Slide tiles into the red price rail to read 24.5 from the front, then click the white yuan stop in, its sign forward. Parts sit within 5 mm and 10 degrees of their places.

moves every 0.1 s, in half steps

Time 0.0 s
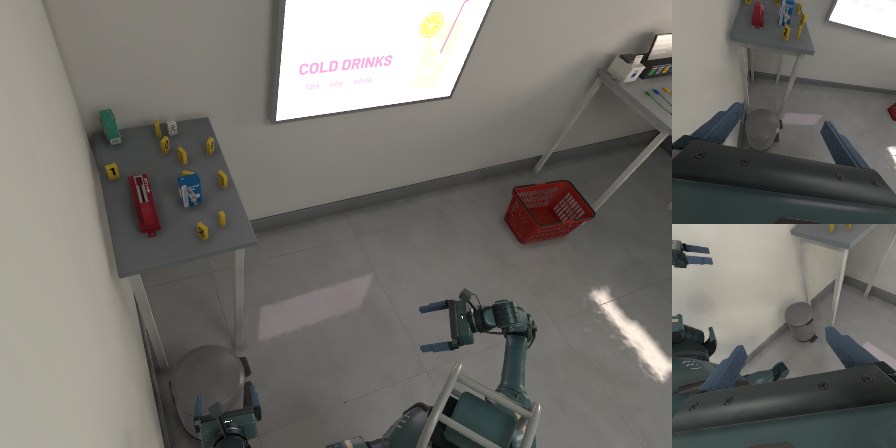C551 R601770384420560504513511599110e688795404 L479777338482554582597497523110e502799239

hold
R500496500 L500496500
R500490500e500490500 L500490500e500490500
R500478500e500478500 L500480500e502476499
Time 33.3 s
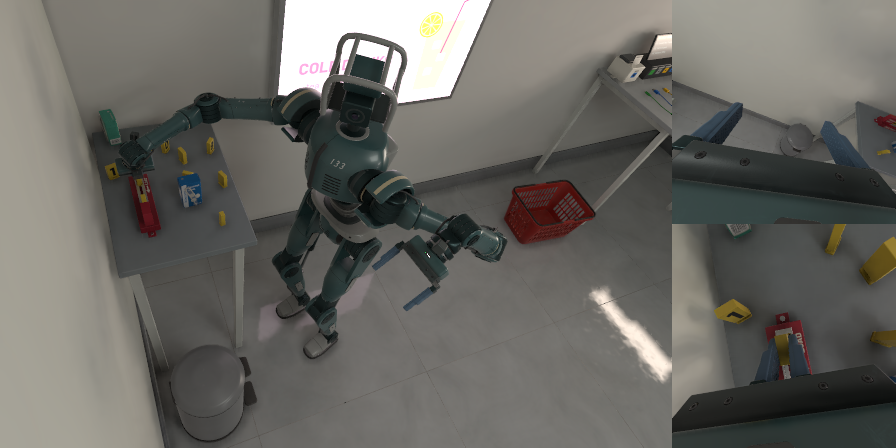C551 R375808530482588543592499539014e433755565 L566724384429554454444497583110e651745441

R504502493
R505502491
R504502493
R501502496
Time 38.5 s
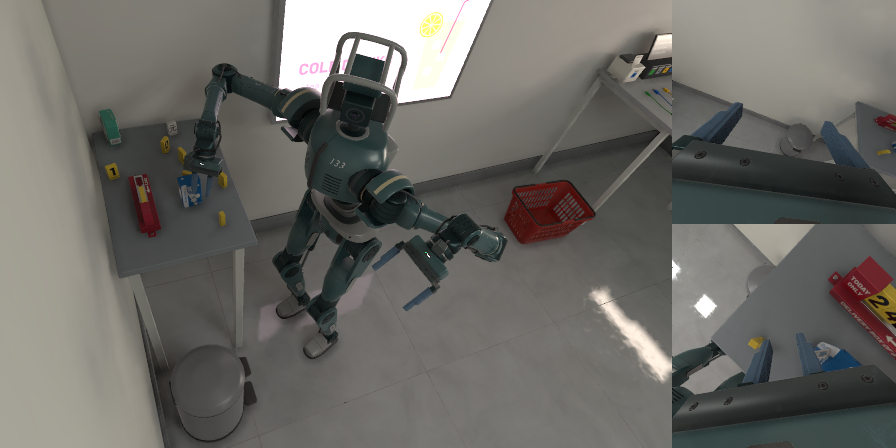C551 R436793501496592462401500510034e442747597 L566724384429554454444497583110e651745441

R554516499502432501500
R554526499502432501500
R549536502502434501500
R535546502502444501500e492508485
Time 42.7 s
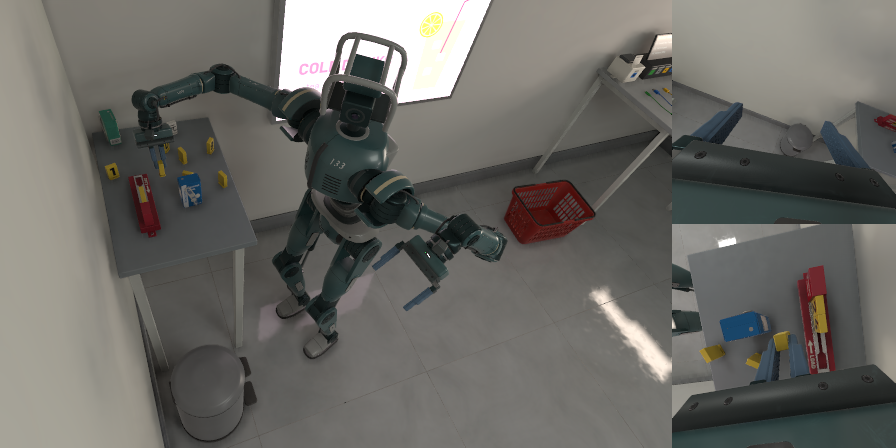C551 R397784520516593467410500456014e440745593 L566724384429554454444497583110e651745441

R396520542502506501500
R401534537501506502500
R411548534501506502500
R441566524
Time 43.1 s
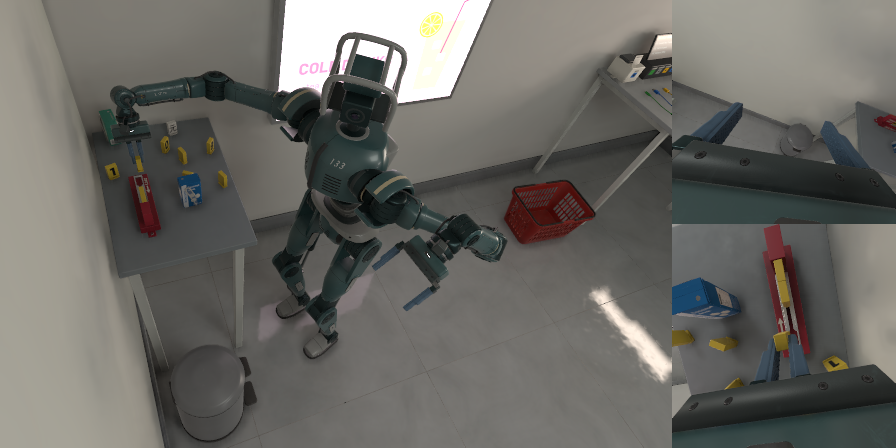C551 R378792528515593466409500459014e436747584 L566724384429554454444497583110e651745441

R469574512501504502500
R489566503
R498550499
R501528498
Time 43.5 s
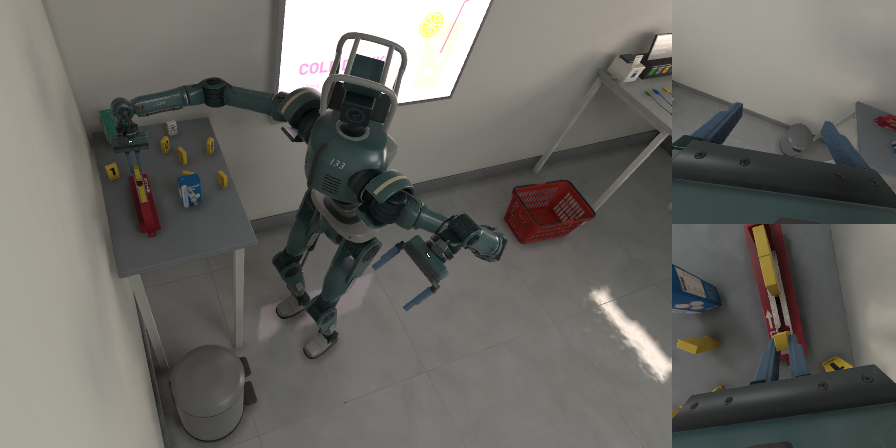C551 R376805529514593466408500461014e435751581 L566724384429554454444497583110e651745441

hold
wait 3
R500500500
R501504498
R501510498
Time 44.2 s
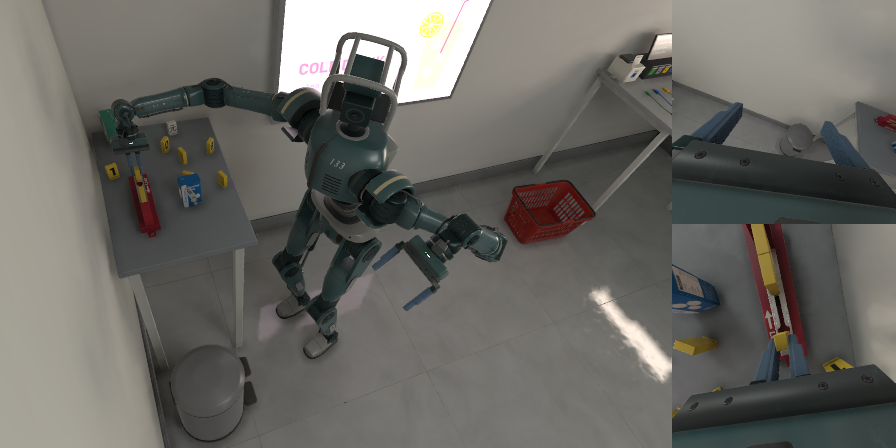C551 R376805529514593466408499461014e435752581 L566724384429554454444497583110e651745441

R501512498
R500512500
R500512500
R500512500
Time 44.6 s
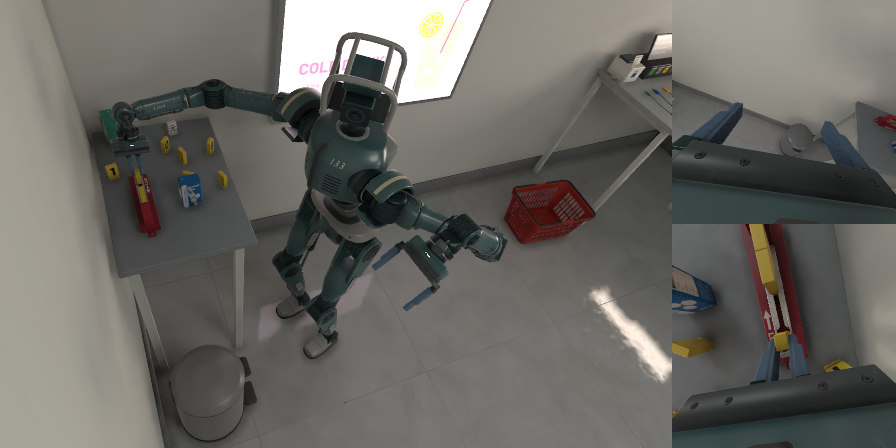C551 R376808528514593466408499461014e435753580 L566724384429554454444497583110e651745441

R500510500
R500506500
R501502498
R501502496
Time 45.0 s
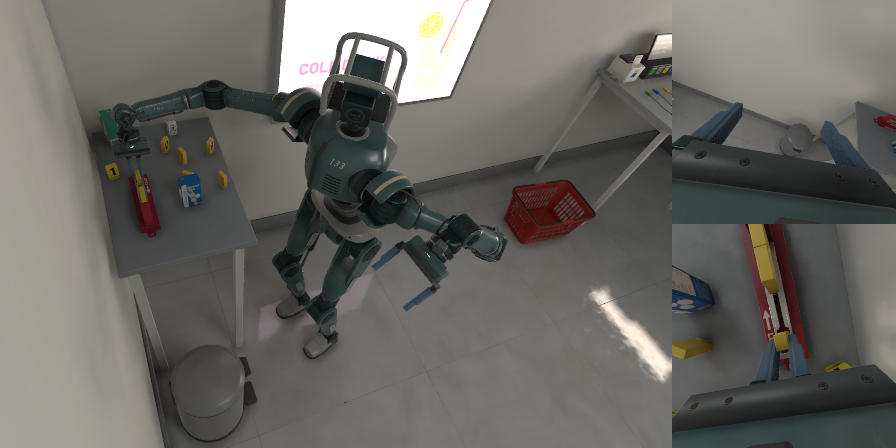C551 R376809528514593466408499461014e435753580 L566724384429554454444497583110e651745441

R504502493
R505502489e498496499
R505502489e498494499
hold
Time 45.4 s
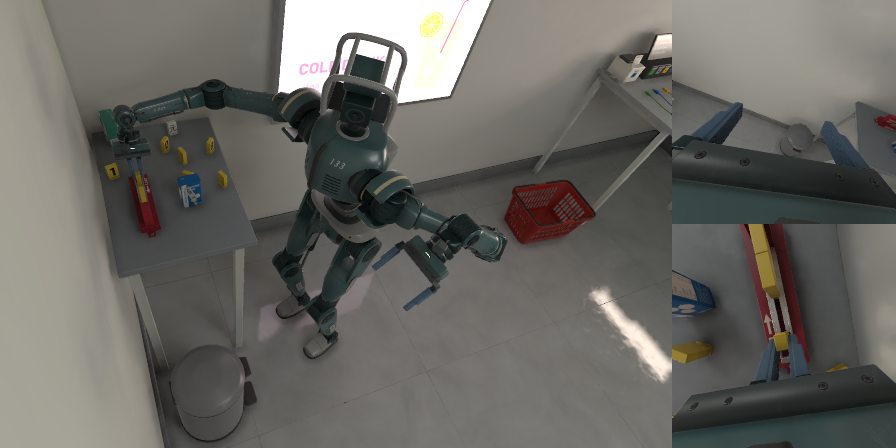C551 R377809526514593466408499461014e435753580 L566724384429554454444497583110e651745441

hold
hold
R507502483
R514502467
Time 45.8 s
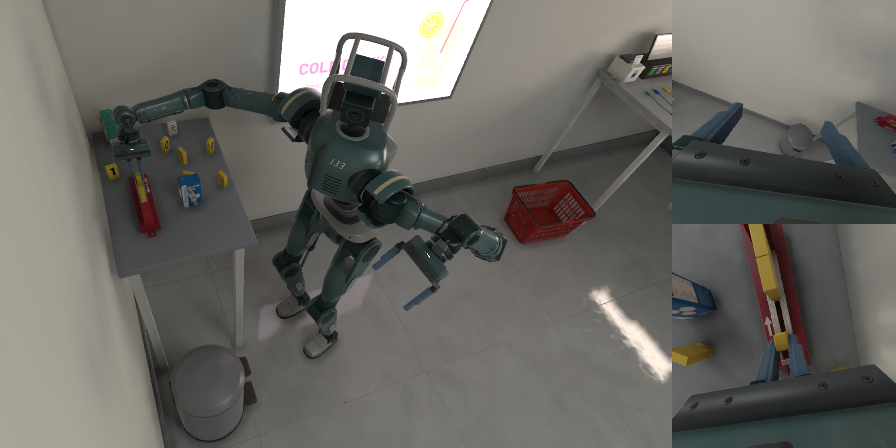C551 R377809525514593466408499461014e435753580 L566724384429554454444497583110e651745441

R520502454
R522502452
R518502460
R512502472
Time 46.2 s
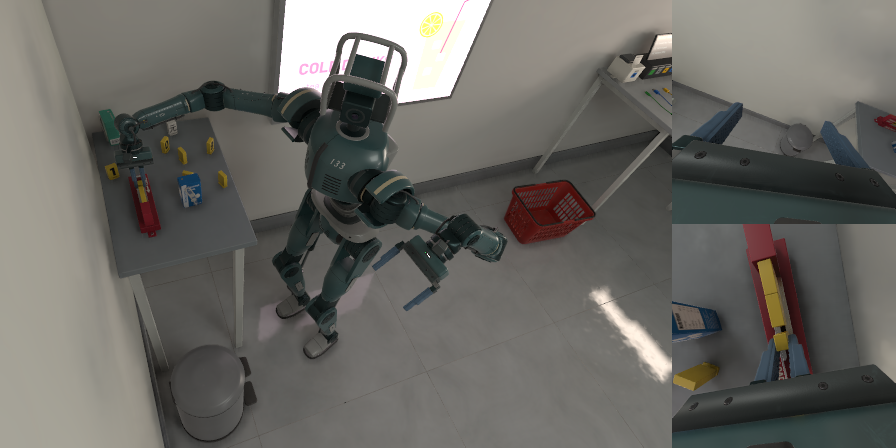C551 R381809517514593466408499461014e435753578 L566724384429554454444497583110e651745441

R506502487
R501502496
R501502496
hold
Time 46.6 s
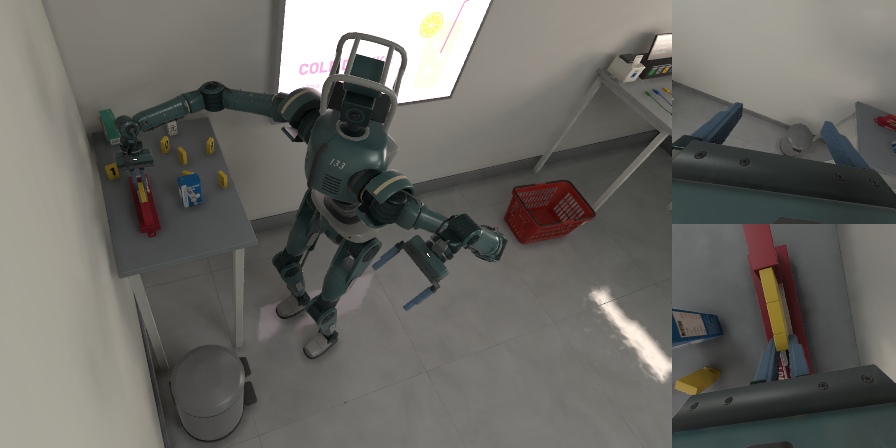C551 R382809515514593466408500461014e435753578 L566724384429554454444497583110e651745441

R501502496500498500510
R501502498500500500508
R499500504
hold
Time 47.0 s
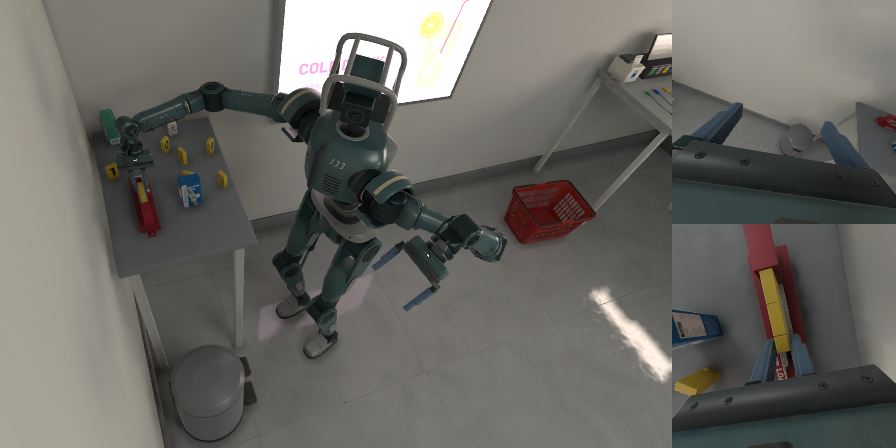C551 R382809515514593467408500461022e435753578 L566724384429554454444497583110e651745441

hold
hold
hold
R500498500
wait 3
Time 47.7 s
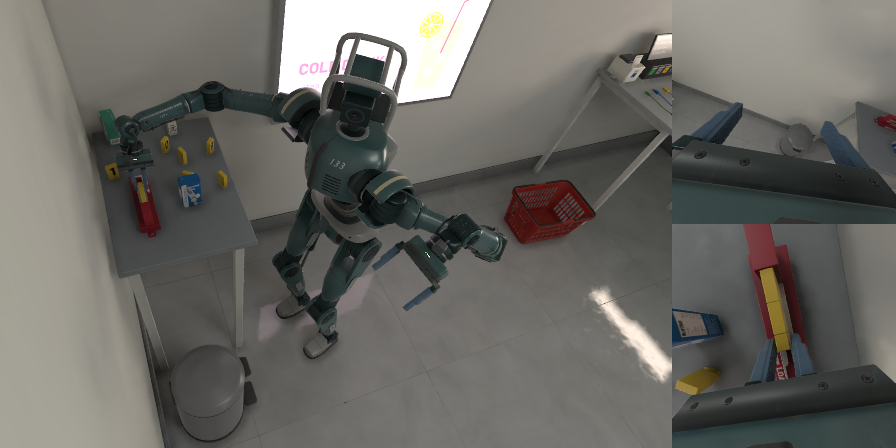C551 R382809515514593466408500461022e435753578 L566724384429554454444497583110e651745441

R498476501500500500512
R503452505
R530446517500496500500
R560460530502492501500
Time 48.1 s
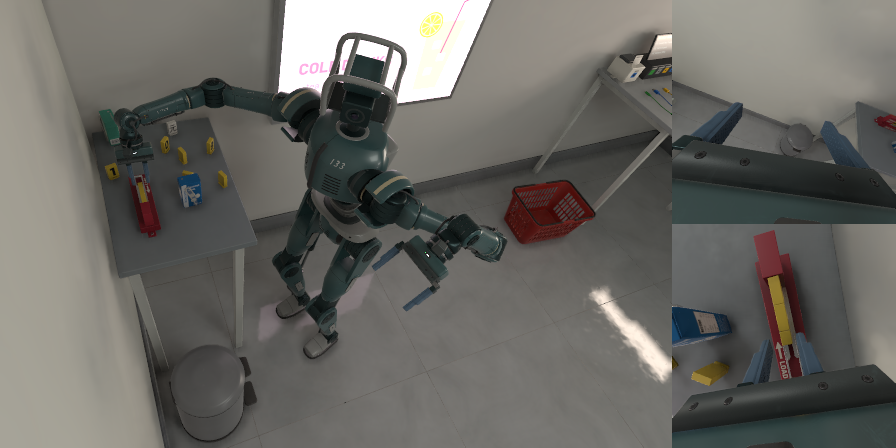C551 R384802516514593467408499460034e435750582 L566724384429554454444497583110e651745441

R581478543502488501500
R593494546502484499500
R601502547504480499500
R601504547504480501500
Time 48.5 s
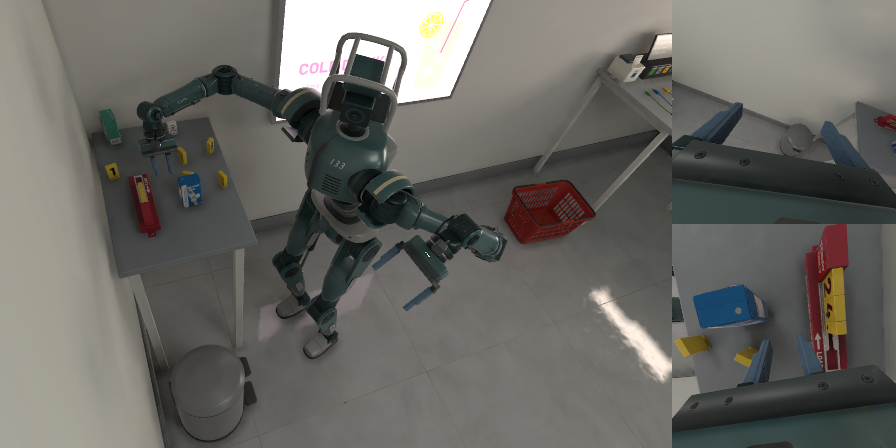C551 R403799525516594471413500450034e443748598 L566724384429554454444497583110e651745441

R600506549504480501500
R600508549504478501500
R599510546504478501500
R597508545502480501500
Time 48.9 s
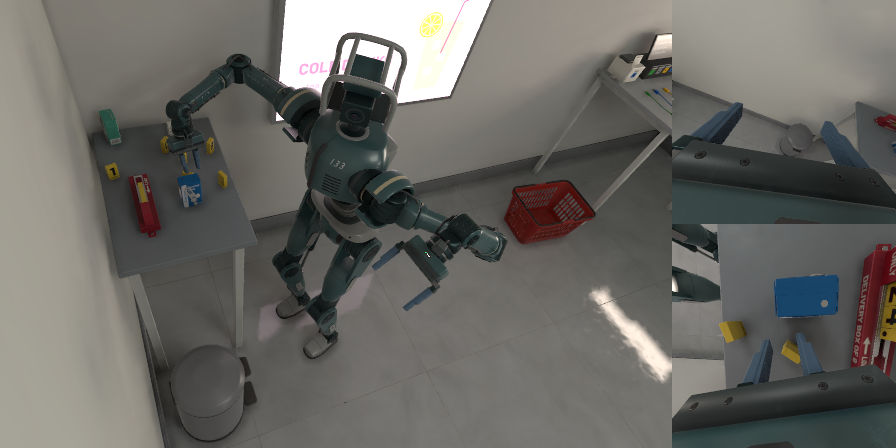C551 R424800535518595476422499438034e453744612 L566724384429554454444497583110e651745441

R591508544502484499500
R582510539502486499500
R562514529502490501500
R544518521500494500500
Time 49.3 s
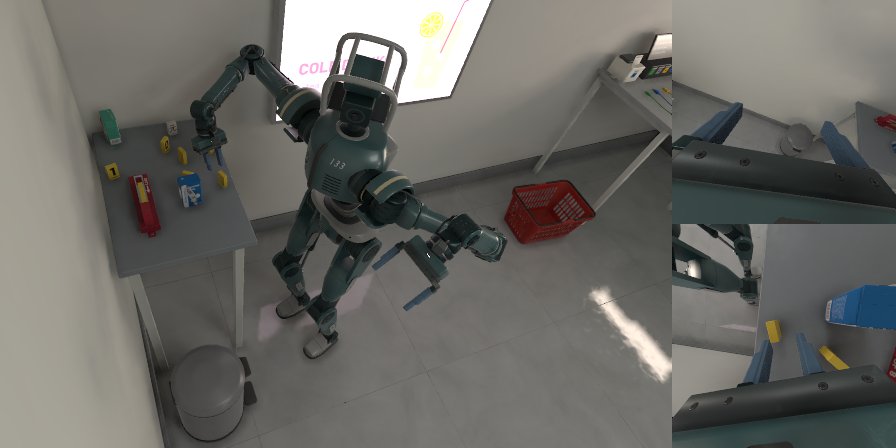C551 R441803543519596480429499430034e464739621 L566724384429554454444497583110e651745441

R524512511
R507504504
hold
hold
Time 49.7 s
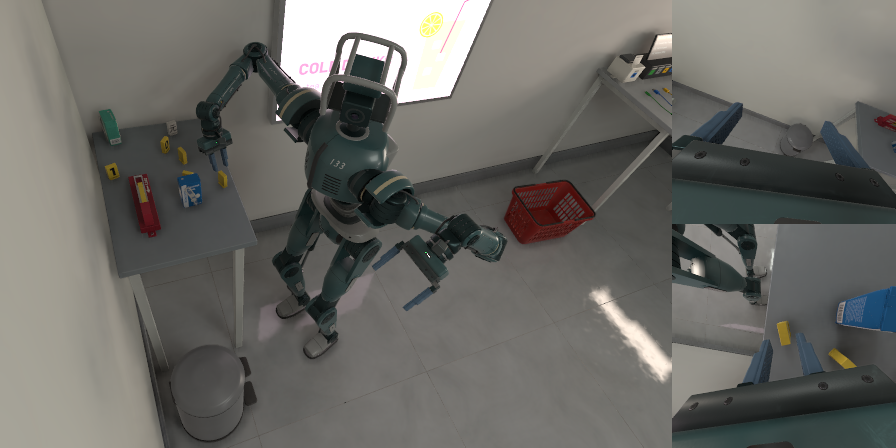C551 R444804545520596480429500429034e466738622 L566724384429554454444497583110e651745441

R503520497502498501500
R506538495
R506546493
R506542495
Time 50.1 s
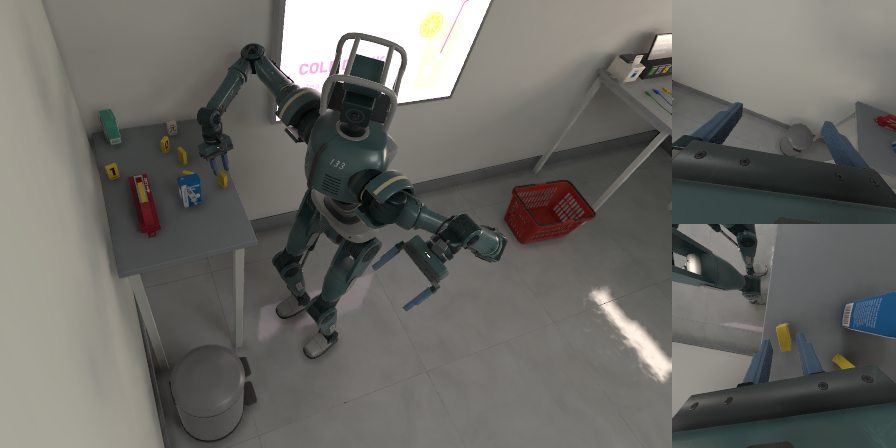C551 R445811544520596481430500429034e464739621 L566724384429554454444497583110e651745441

R506534495
R503526497
R501514498501500498500
R501504498
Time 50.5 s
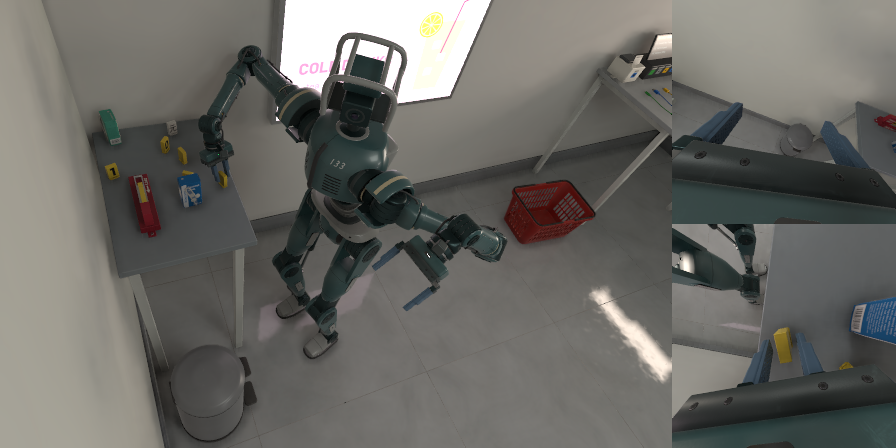C551 R445816543520596481430501429034e462741620 L566724384429554454444497583110e651745441

hold
R502500501499500502466
hold
R500500500500500500500
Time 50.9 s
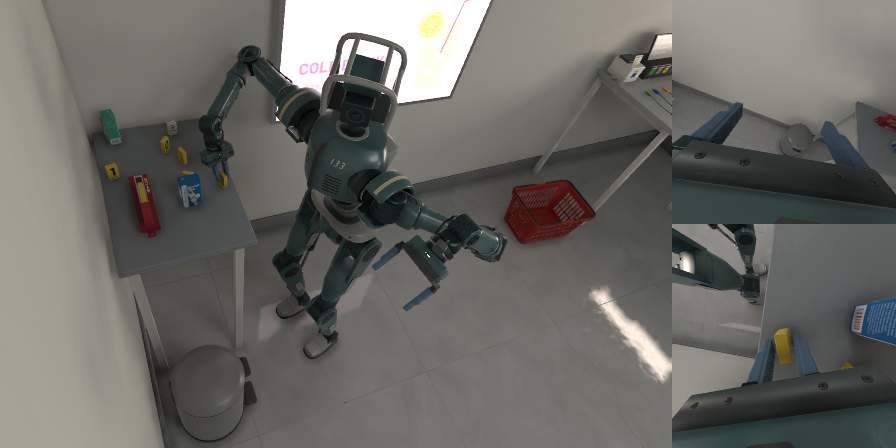C551 R446816543520596481430500429022e462740620 L566724384429554454444497583110e651745441

hold
hold
hold
hold
hold
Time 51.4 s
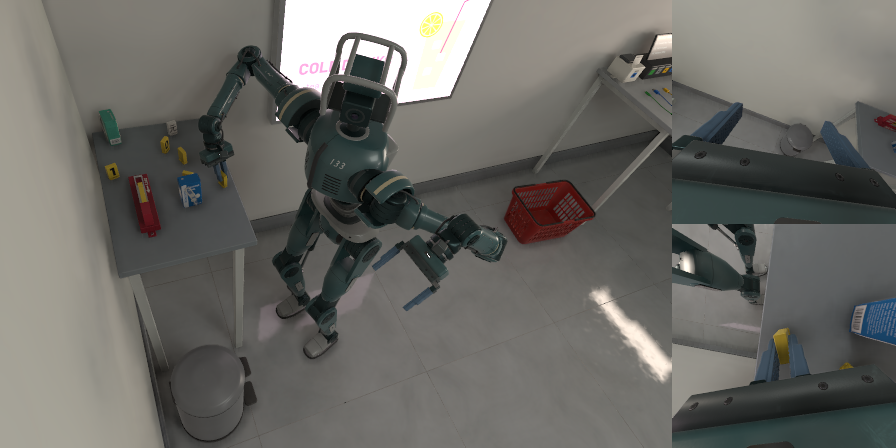C551 R445816543520596481430501429014e462741620 L566724384429554454444497583110e651745441

R500476500
R494448498500502500500
R476430495500508500500
R455428491500512500500
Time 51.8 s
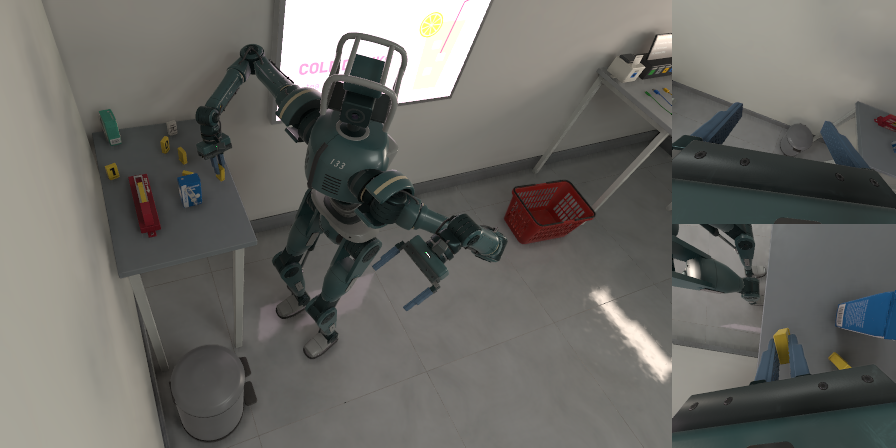C551 R442805542519596480427500431014e463739620 L566724384429554454444497583110e651745441

R428444483500514500500
R406466478500514500500
R397484476500516500500
R393492474500518500500e452518452 Le501500498
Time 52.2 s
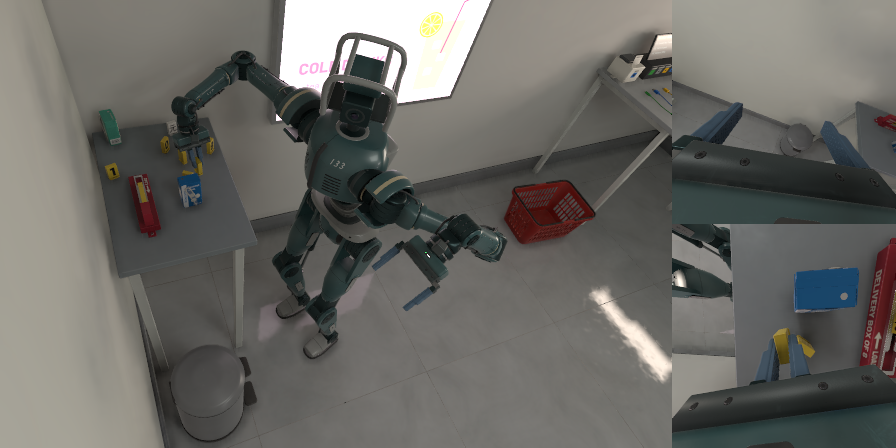C551 R423798538518596478420501440014e455743614 L566724384429554454444497583110e651745441

R392496476499518502500e451514448
R392498476501518502500e454512445
R392504476501518502500
R392506476499516502500
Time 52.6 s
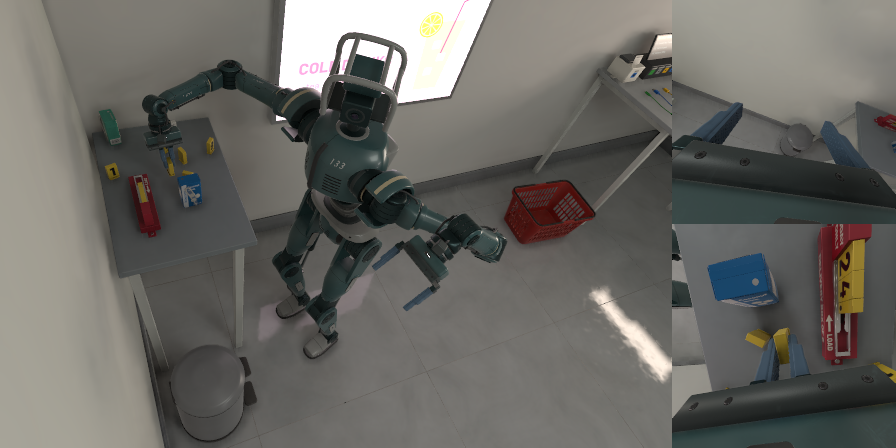C551 R400798533515596476413501451014e445746602 L566724384429554454444497583110e650746441

R392508476499514502500
R398508478501514502500
R410512482501512502500
R425518484501508502500
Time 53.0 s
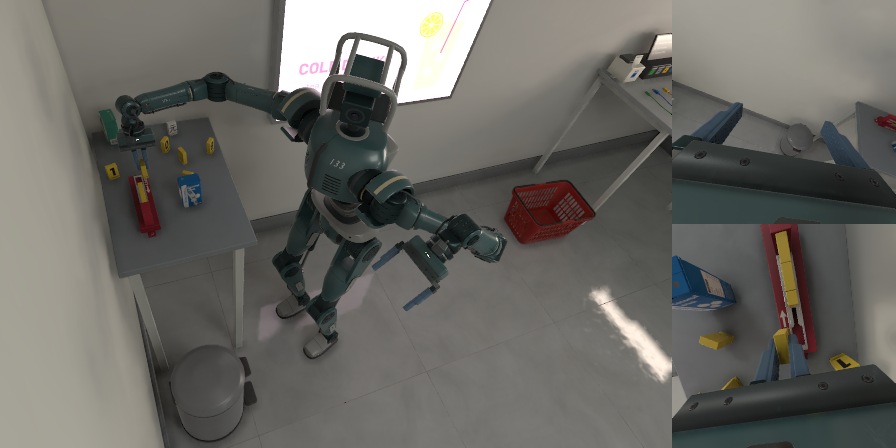C551 R380800529513596474409501459014e437749586 L566724384429554454444497583110e650746441

R457530491
R482538499
R495528503
hold
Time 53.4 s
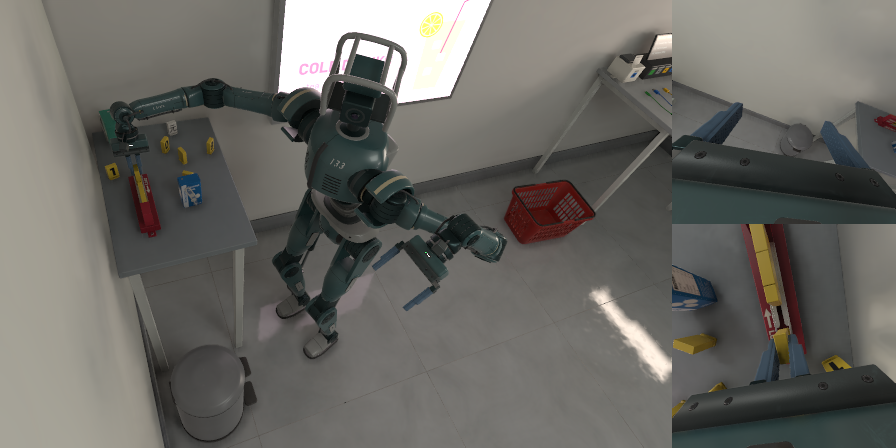C551 R376805528512596474409500460014e435751579 L566724384429554454444497583110e650746441

hold
hold
R502502501
R502506501
R500510500
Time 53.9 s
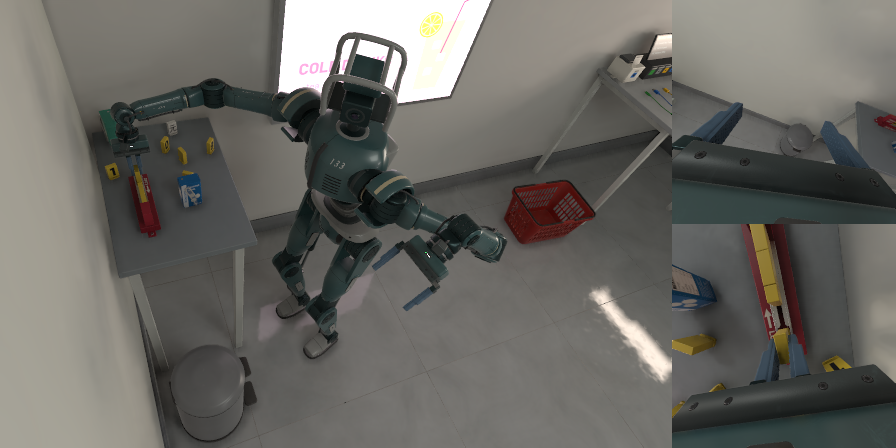C551 R376806528512596474409500460014e435751579 L566724384429554454444497583110e650746441

R501512498
R501512498
R500512500
R500510500
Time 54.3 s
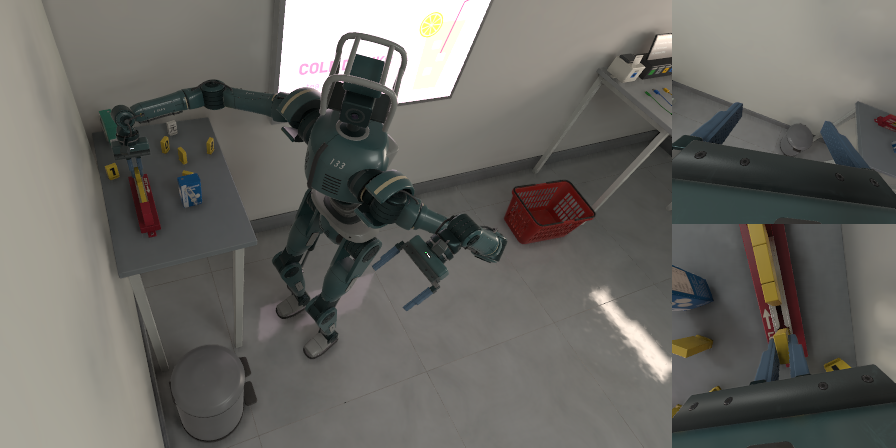C551 R376809528512596474409500460014e435752579 L566724384429554454444497583110e650746441

R500506500
R501502498
R501502496
R504502493
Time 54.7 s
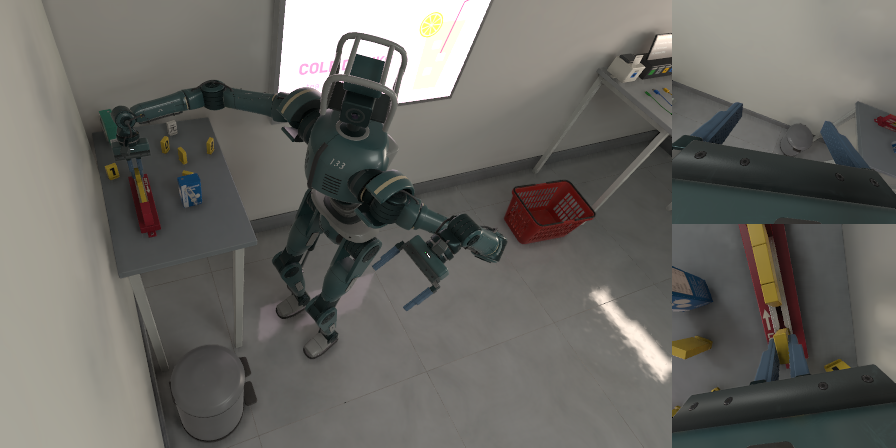C551 R376809527512596474409500460014e435752579 L566724384429554454444497583110e650746441

R505502491
R504502493
hold
hold
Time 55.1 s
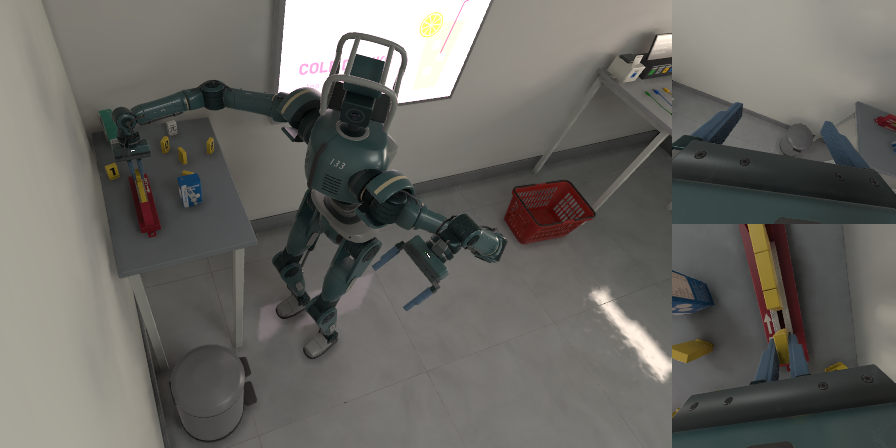C551 R377809526512596474409500460014e435752579 L566724384429554454444497583110e650746441

hold
R503502488
R509502478
R513502470
R512502472
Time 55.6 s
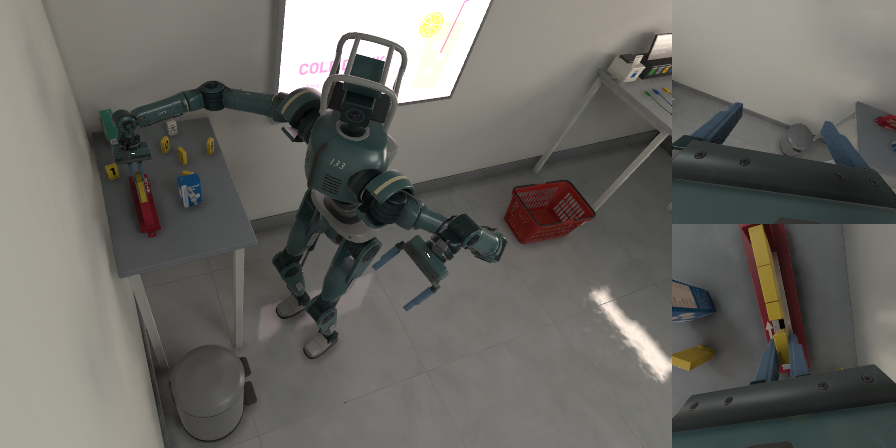C551 R378809522512596474409500460014e434753578 L566724384429554454444497583110e650746441

R509502478
R506502485
hold
R501502496
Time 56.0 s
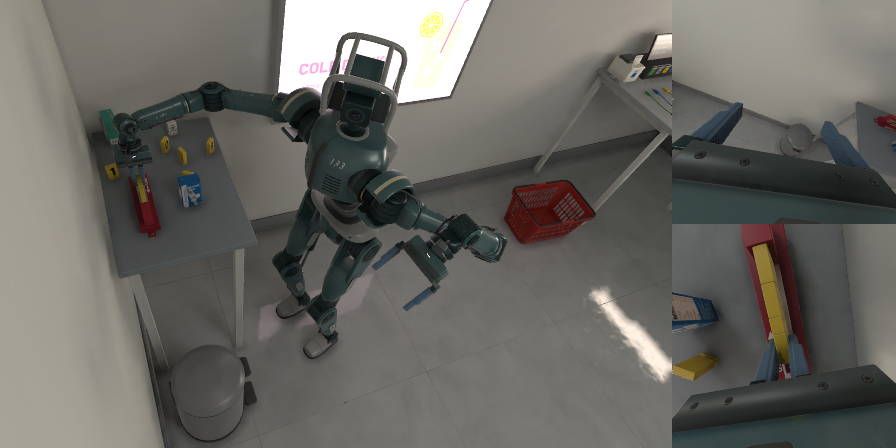C551 R380809519512596474408500460014e434753577 L566724384429554454444497583110e650746441

hold
hold
R501500498500500500510
R500500500500500500508
hold
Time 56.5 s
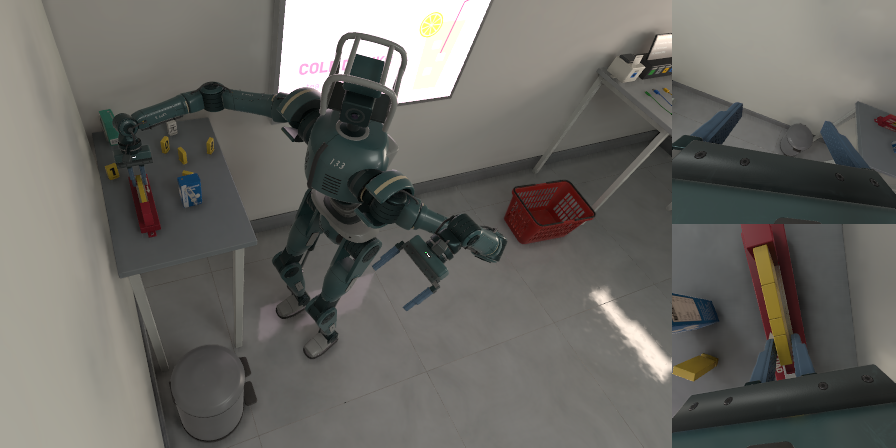C551 R380809519512596474408501460023e434753577 L566724384429554454444497583110e650746441

R499498502
hold
hold
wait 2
R499472502500500500512
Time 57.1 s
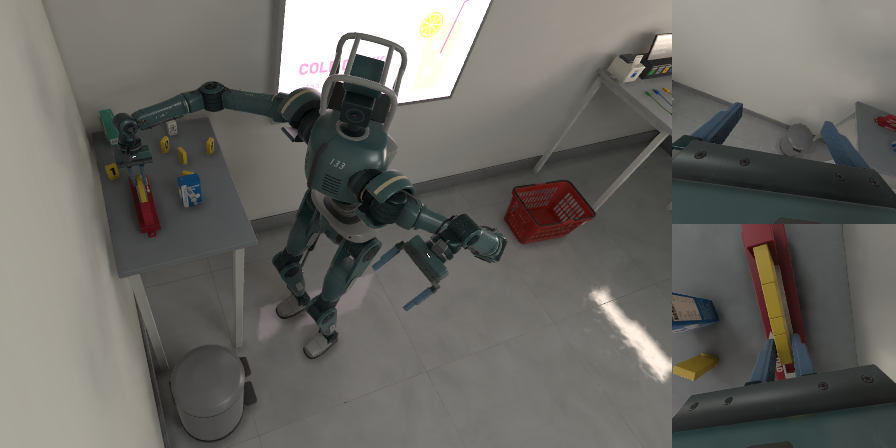C551 R380809519512596474408500460022e434753577 L566724384429554454444497583110e650746441

R500448508500504500500
R505446541498514501500
R510466578496526501500
R514484602494538500500
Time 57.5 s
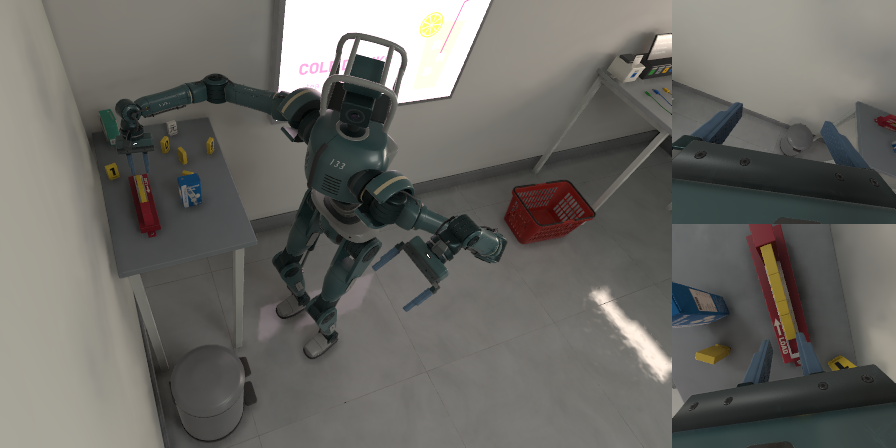C551 R381799528508596472405499469034e437749587 L566724384429554454444497583110e650746441

R514496608493548502500
R515502611493554504500
R515504611493558504500
R513506612494560505500
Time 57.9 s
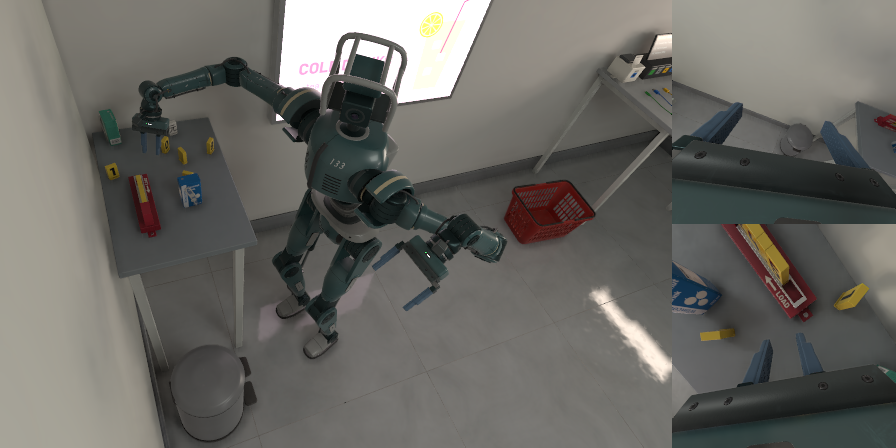C551 R384799551494594467400496508034e451745610 L566724384429554454444497583110e650746441

R513506612494562505500
R513506612494562507500
R512508614496562507500e574468553
R513508617496560507500e572474544
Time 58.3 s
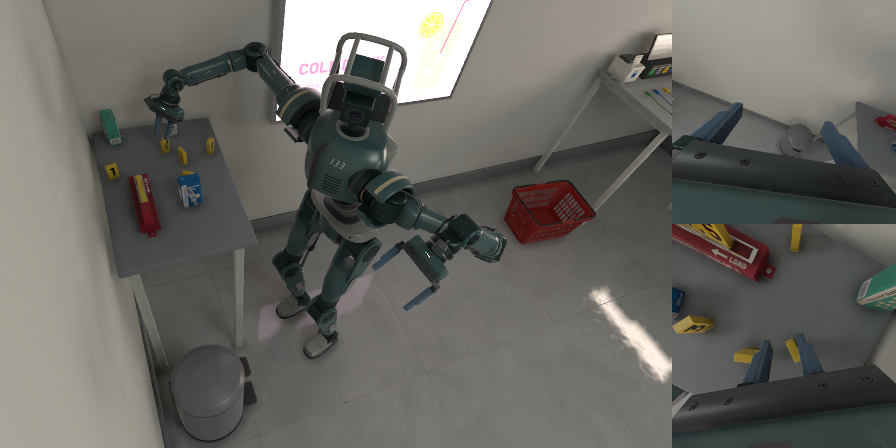C551 R387801575474592471415493552034e467737623 L566724384429554454444497583110e650746441

R514508615498556508500
R512508608498548506500
R513510598501540504500
R510516578501530504500
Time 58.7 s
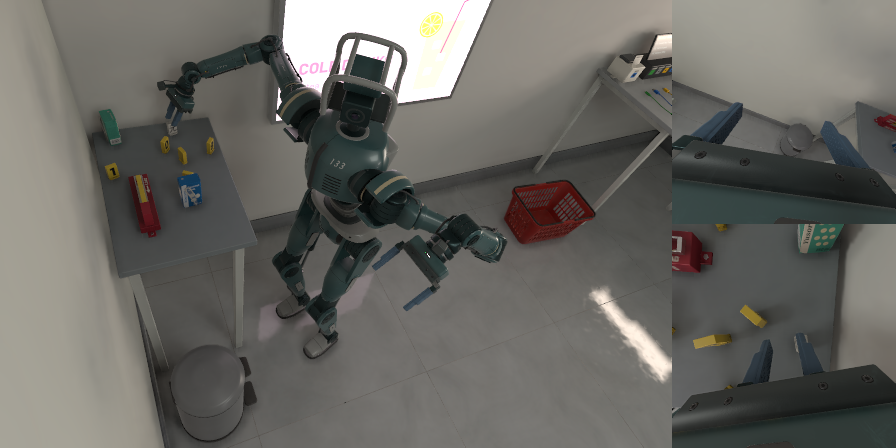C551 R390803599461590482439490579034e480732629 L566724384429554454444497583110e650746441

R507518554499518502500
R502512528500508500500
R502504509
hold
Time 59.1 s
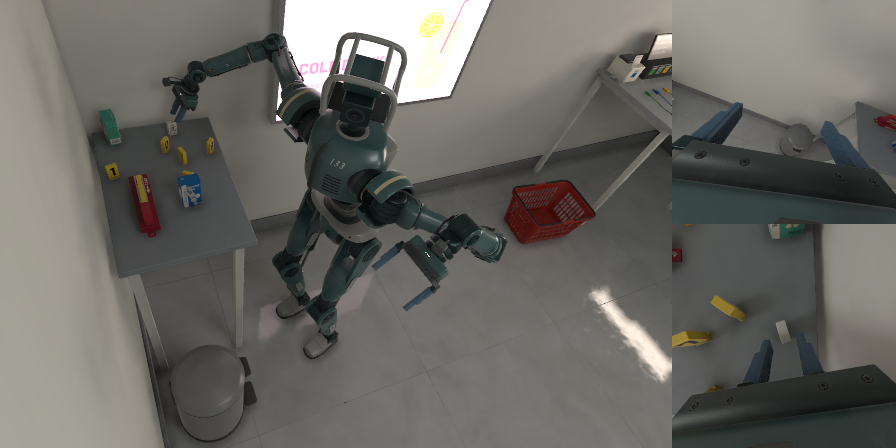C551 R391805606459590485446490584034e482731630 L566724384429554454444497583110e650746441

R500500500
R498504499
R492518498
R487532496
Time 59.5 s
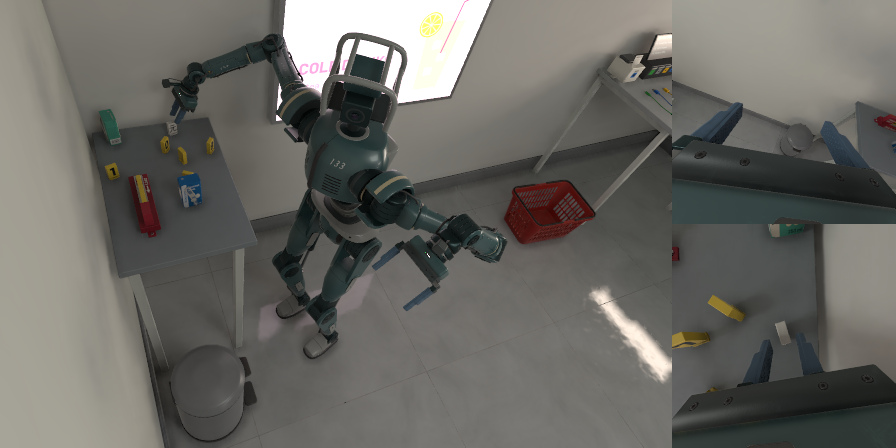C551 R390808606459590485446490584034e481731630 L566724384429554454444497583110e650746441

R485540494500502500500
R487540496
R488532497
R492524498
